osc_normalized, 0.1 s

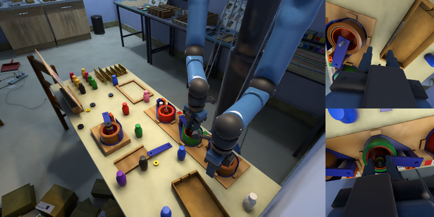R 364 90 72, 0 0 -100, 0 -100 0, 30. L 462 291 91, 0 0 -100, 99 12 0, 37. Base. Camera 828 456 694, -47 -59 -66, -78 62 0

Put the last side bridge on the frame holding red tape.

[0.012, -0.002, 0.057, 0.000, 0.000, 0.000, 0.35, 0.000, 0.000, 0.000, 0.000, 0.000, 0.000, 0.21, 0.000, 0.000, 0.000]
